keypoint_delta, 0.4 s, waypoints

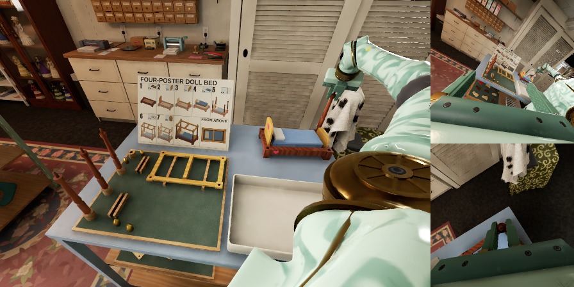R 474 323 683, 22 87 43, 89 0 -46, 17. L -479 177 -198, 21 14 97, 92 -36 -15, 110. Base. Head -48 40. Camera 545, 0 64 77, 100 0 0

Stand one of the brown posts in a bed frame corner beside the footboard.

R500509500515501493484501509 L500500500 B500500500
